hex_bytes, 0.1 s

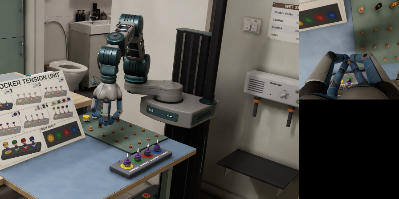R -120 601 1556, 0 100 1, 100 0 -2, 11, tips 0 -15 157, 15 0 157, 0 15 158, -15 0 157. Base. Camera 722, 3 31 95, 100 -9 0

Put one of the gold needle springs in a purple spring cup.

6FA88880580D8037BEFFF800800800800800800800800800800800800800800800
